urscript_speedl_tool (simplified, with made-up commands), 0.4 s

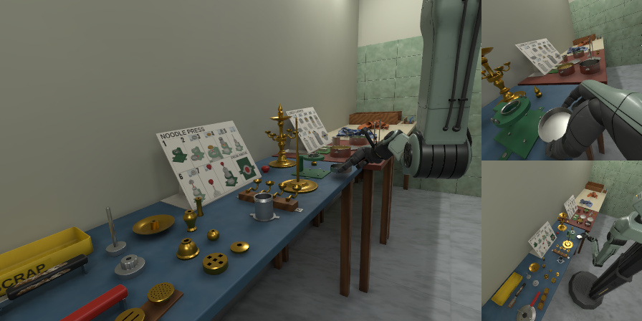R 423 310 1050, -66 63 41, 54 0 84, 53, tips 19 5 149, 20 102 150, 8 54 76, -14 52 67. Base. Camera 357, -2 23 97, 100 8 0

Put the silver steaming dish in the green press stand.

speedl(in_tool([0.047, 0.000, 0.069, 0.00, 0.00, 0.00]), a=5)
rq_move(171)
set_thumb([0.000, 0.000, 0.000])
set_index([0.000, 0.000, 0.000])
set_middle([0.000, 0.000, 0.000])
set_ring([0.000, 0.000, 0.000])
set_base([0.000, 0.000, 0.000])
